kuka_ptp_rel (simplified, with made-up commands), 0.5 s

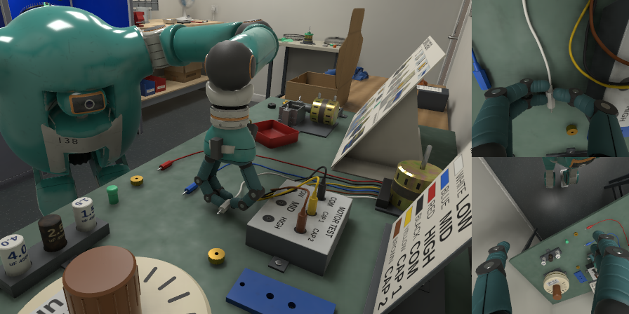R joints 160 63 -71 95 136 -115 -8, 356 -110 333, 0 0 -100, 0 100 0, 126, tips 0 -75 146, 12 74 147, -12 74 147. L joints 122 53 -83 74 -83 85 72, 635 142 12, 8 -1 -100, 91 40 7, 4, tips 0 12 128, 12 -9 130, -12 -10 130. Torso joints 346. Base. Camera 1033 -115 338, -75 50 -44, 53 84 5

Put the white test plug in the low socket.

L: PTP_REL {A1 6.84, A2 -3.91, A3 -2.89, A4 -2.47, A5 -3.78, A6 9.22, A7 -5.73}
L: GRIP(0.0)
